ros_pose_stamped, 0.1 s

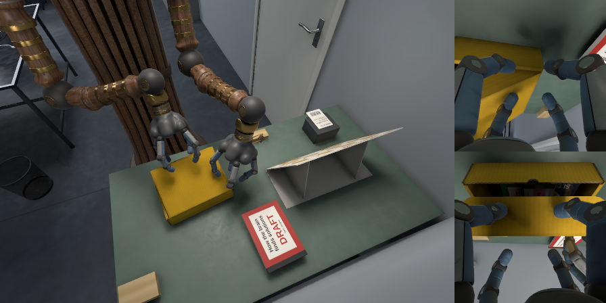R 534 21 170, 50 -1 -87, 63 69 35, 104, tips 0 -62 179, 62 1 179, 0 61 179, -61 0 179. L 659 163 118, 13 -34 -93, 58 79 -20, 69, tips 0 44 179, 45 -1 179, 1 -44 178, -45 0 179. Base. Camera 1028 -24 849, -53 25 -81, 46 89 -2
right_pose: {position: {x: 0.5340, y: 0.0209, z: 0.1705}, orientation: {x: 0.380, y: 0.888, z: 0.095, w: 0.241}}
right_gripper: {position: 0.1036}
right_thumb: {thumb_x: 0.0000, thumb_y: -0.0618, thumb_z: 0.1791}
right_index: {index_x: 0.0617, index_y: 0.0008, index_z: 0.1790}
right_middle: {middle_x: -0.0002, middle_y: 0.0614, middle_z: 0.1790}
right_ring: {ring_x: -0.0614, ring_y: -0.0001, ring_z: 0.1789}
left_pose: {position: {x: 0.6590, y: 0.1629, z: 0.1183}, orientation: {x: 0.291, y: 0.939, z: -0.145, w: 0.115}}
left_gripper: {position: 0.0692}
left_thumb: {thumb_x: 0.0000, thumb_y: 0.0445, thumb_z: 0.1788}
left_index: {index_x: 0.0447, index_y: -0.0005, index_z: 0.1791}
left_middle: {middle_x: 0.0006, middle_y: -0.0443, middle_z: 0.1785}
left_ring: {ring_x: -0.0446, ring_y: 0.0000, ring_z: 0.1788}
base: {forward: 0.0000, left: 0.0000, turn_left: 0.000}

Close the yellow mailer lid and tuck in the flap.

right_pose: {position: {x: 0.5486, y: 0.0207, z: 0.1465}, orientation: {x: 0.379, y: 0.888, z: 0.097, w: 0.241}}
right_index: {index_x: 0.0619, index_y: 0.0004, index_z: 0.1791}
right_ring: {ring_x: -0.0615, ring_y: -0.0001, ring_z: 0.1788}
left_pose: {position: {x: 0.6565, y: 0.1628, z: 0.1155}, orientation: {x: 0.293, y: 0.938, z: -0.144, w: 0.115}}
left_gripper: {position: 0.0713}
left_thumb: {thumb_x: 0.0000, thumb_y: 0.0444, thumb_z: 0.1788}
left_index: {index_x: 0.0452, index_y: -0.0007, index_z: 0.1792}
left_middle: {middle_x: 0.0032, middle_y: -0.0463, middle_z: 0.1795}
left_ring: {ring_x: -0.0444, ring_y: 0.0002, ring_z: 0.1790}
